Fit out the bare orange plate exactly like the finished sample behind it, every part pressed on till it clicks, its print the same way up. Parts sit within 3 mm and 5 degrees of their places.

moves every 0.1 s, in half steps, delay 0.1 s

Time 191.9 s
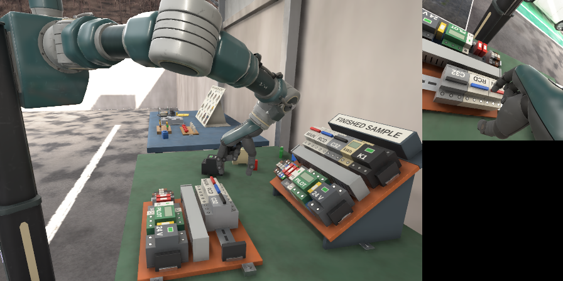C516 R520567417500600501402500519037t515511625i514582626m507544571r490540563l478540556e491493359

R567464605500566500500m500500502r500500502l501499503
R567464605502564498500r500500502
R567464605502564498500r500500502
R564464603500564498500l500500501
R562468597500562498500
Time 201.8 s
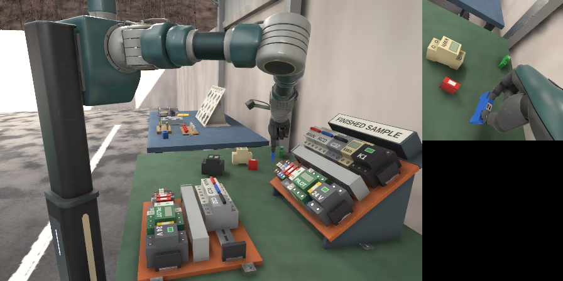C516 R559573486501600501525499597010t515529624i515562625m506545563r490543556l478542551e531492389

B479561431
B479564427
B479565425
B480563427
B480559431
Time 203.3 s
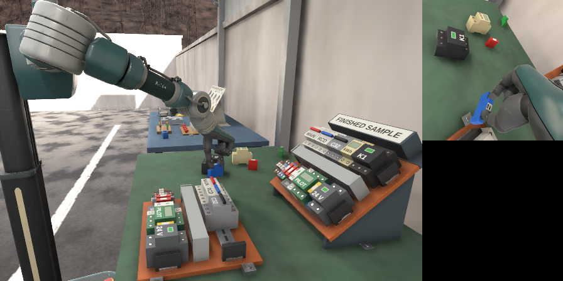C516 R507574444501600501569499572010t515529624i515562625m506545563r490543556l478542551e436492373

hold
hold
hold
R476496499500510500500
R449492496500522500500
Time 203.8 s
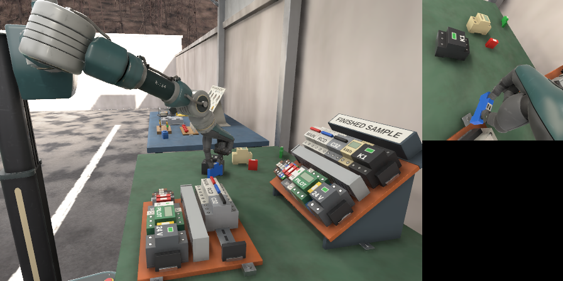C516 R506573444501600500569499573010t515529624i515562625m506545563r490543556l478542551e436492373

R418486489500536500500
R397484480500546500500
R393482460500550500500
R400484439500548500500
R421490429500540500500e383504465
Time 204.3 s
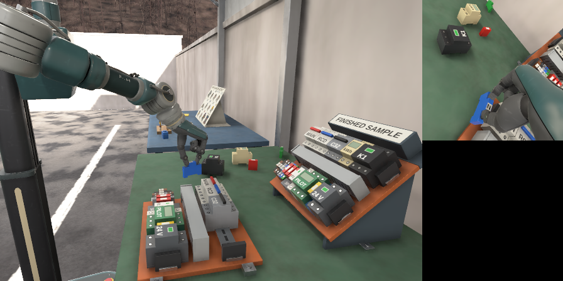C516 R486570439501600500588499547010t515529624i515562625m506545563r490543556l478542551e418493364

R439494425500530500500e387510477
R460500418500520502500
R472508417500512502500
R485514437
R492518465498504500500
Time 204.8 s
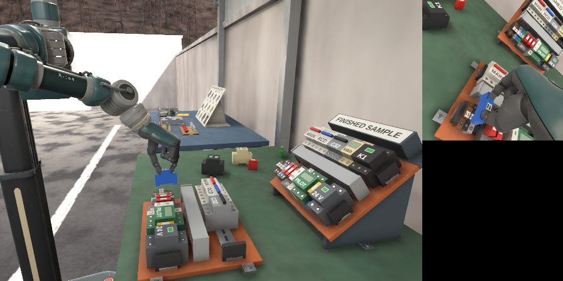C516 R471569418501600501597499523010t515529624i515562625m506545563r490543556l478542551e390494358

R498512486
hold
hold
hold
R498500502
hold
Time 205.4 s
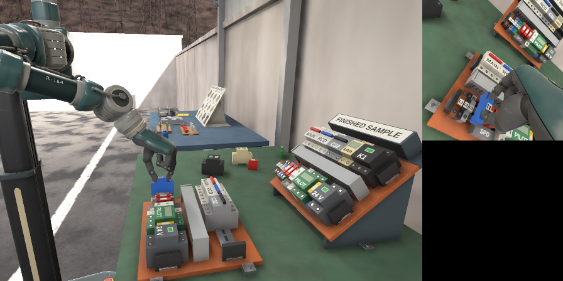C516 R471572413501600500598499522010t515529624i515562625m506545563r490543556l478542551e387493358

R500502502
R502502504
hold
R500500502
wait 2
R498518500
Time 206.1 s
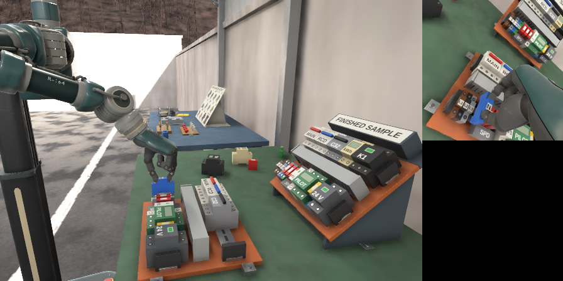C516 R471572413501600500598499521010t515529624i515562625m506545563r490543556l478542551e388493358

R500534498
R500540498500498498500
R498536502
R496534504
R498532504e524500501
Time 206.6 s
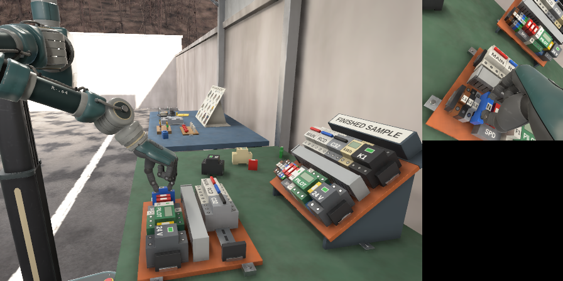C516 R471580412502600500597498522010t515529624i515562625m506545563r490543556l478542551e390494358

R498530504e530492502
R496532500498502502500e530492502
R494532499e530490502
R491540493e529492503
R493540493
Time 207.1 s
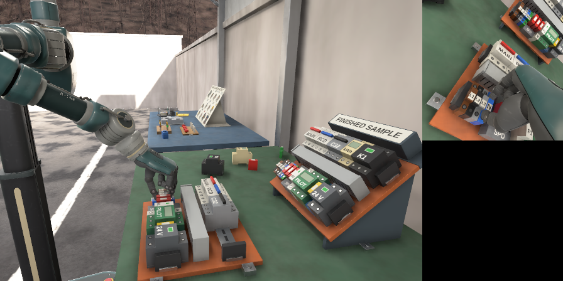C516 R471586413502600500598498522010t515528624i515562625m506545563r490543556l478542551e397493358

R495538493
R497530494
R498518496
R498508498498500502500
R500498500500500500500
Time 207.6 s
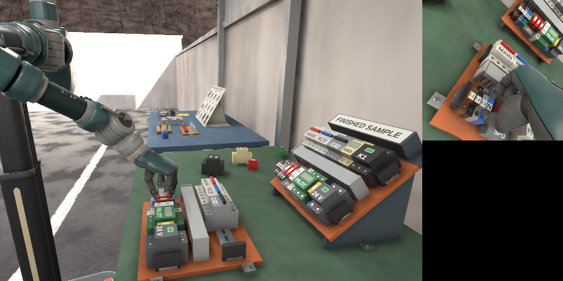C516 R471586413502600500598498522010t515529624i515562625m506545563r490543556l478542551e398491358

hold
R498498502
hold
hold
R500498502t501513497i502487496
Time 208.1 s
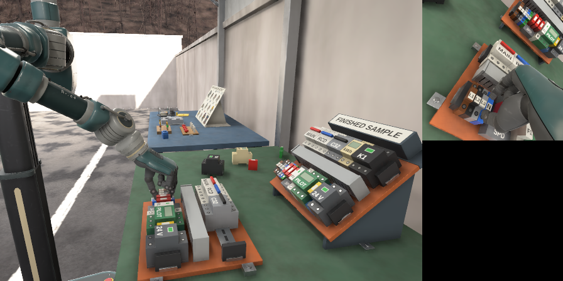C516 R471585413502600500598498522010t515529624i515562625m506545563r490543556l478542551e397491358

R500496502t500504499i501496499
Rt500499500i500501500
R500492502i500501500
R501474506t500499500i500502500
R506458515t500499500i500502500
R523456540500502500500t500495500i500507500m500500502r500499502l500499501
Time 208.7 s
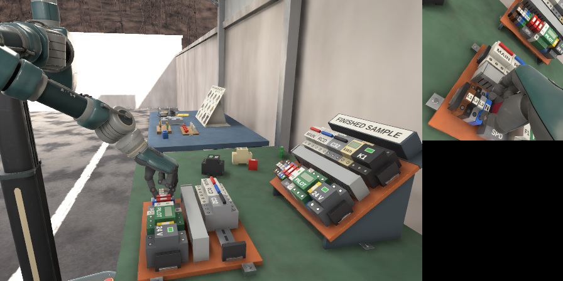C516 R471582413502600500598498522013t515526624i515564625m506545563r490543556l478542551e396490358

R540464566t500489500i500512500m500499505r500498504l501498503
R552474583500504500500t500485500i500516500m500500506r501497505l501498506
R555484590t500483500i500517500m500500506r500499506
R560494600500506500500t500484500i500516500m500500506
R565502607500506500500t500490500m500499505r500500504l500500502
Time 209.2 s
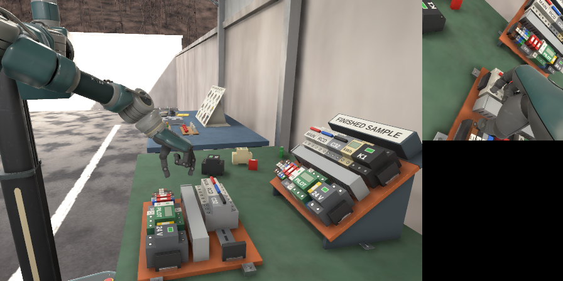C516 R483574432502600501598498519041t515508625i515585626m506545570r490540562l479540557e420493364

R568504613498506500500r500500502l500500502e636510575
R568504613498506500500t500499500r500500502e625506586
R568502613e612502594
R566504613502504500500
R568504613502506498500
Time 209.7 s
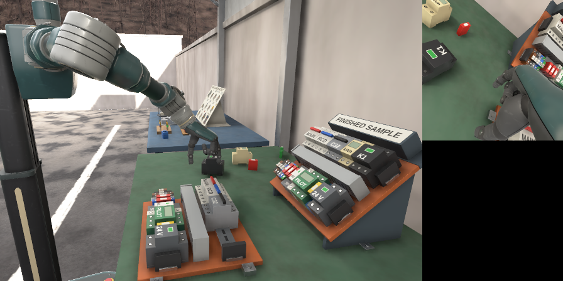C516 R499575458500600500599500515052t515501625i515592626m506544574r490541566l478540559e447495382

R566504613500506498500
R565504611500506498500e566508613
R567504611500506500500
R568502613
R566502613500504498500
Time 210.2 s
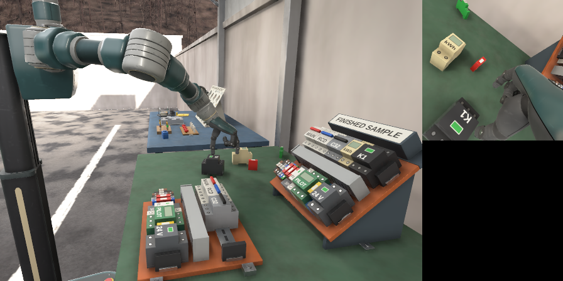C516 R518577487500600500600500509052t515501625i515592626m506544574r490541566l478540559e466498412

R563502607502506498500e525518624
R560502600502506498500e514516621
R548500579
R530500553500502498500
R515500522
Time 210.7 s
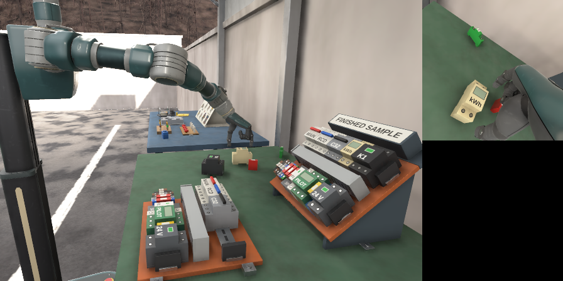C516 R534578515500600501600500505052t515501625i515592626m506544574r490541566l478540559e471502442

hold
hold
hold
hold
hold
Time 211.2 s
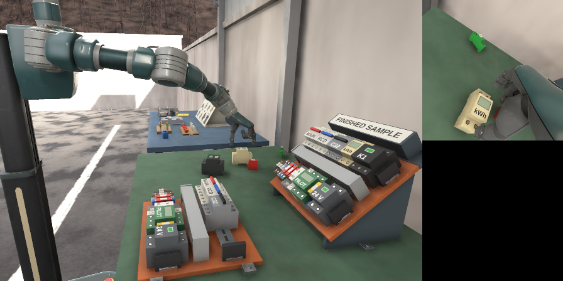C516 R536578517501600501600499504052t515501625i515592626m506544574r490541566l478540559e471503446

R496498500
hold
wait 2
R498516500t500502500i500498500
R498534502t500508500i500492500
R496538502t500511500i500488500
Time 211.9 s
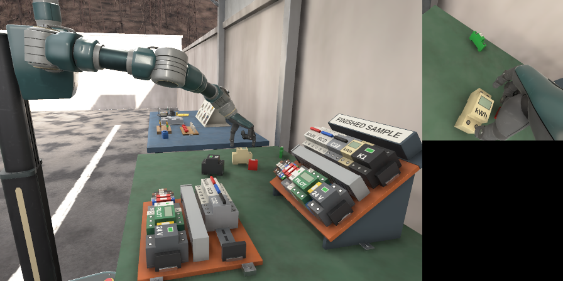C516 R536580517501600501600499504050t515502625i515591626m506544574r490541566l478540559e471503446

R496526502t500511500i500489500
R496512500500500500500t500510500i500489500
Rt500510500i500490500
Rt500509500i500495500
Rt500499499i500497499
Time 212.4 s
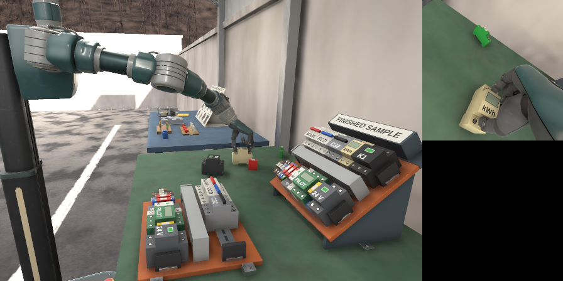C516 R536585517500600501600500504027t515517625i515574626m506544574r490541566l478540559e470507448

Rt501505499i501491498m500500498r500500498l501500499
R498496502t501512498i502484497m500500497r500500497l501500497
R496474502t501516498i501484497m500500497
R496448498t501519496i501483496m500500497r500500497l501500498e505470487
R494426487m500500497r500500497l500500498e507456471
R492420469i502483496m500500497l500500498e504454451
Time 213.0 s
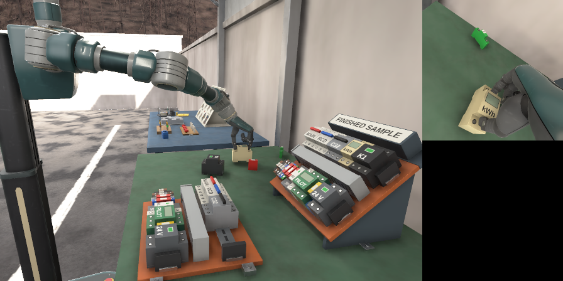C516 R536578517500600501600499504025t515517624i515572625m506544570r490540562l479540556e471502445

R486430433500498500500t501518497m500500497r500500497l500500498e501460419
R480448400500496500500e491466388
R475468376500494502500i503482496m500500497r500501497l500501498e482472377
R473480370
R471486371500496500500
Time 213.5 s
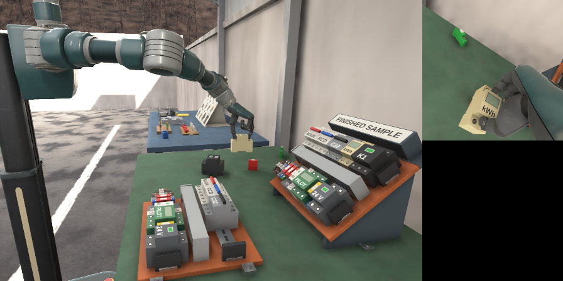C516 R533565497501600501600499507025t515517624i515572625m506544566r490541558l479540553e469494423

R471488371500494500500m500501498r500501499l500501499
R472488368498494500500e443490390
R474488368498494500500e433490395
R473488370r499501499e428494402
R472488368500496502500e421498407
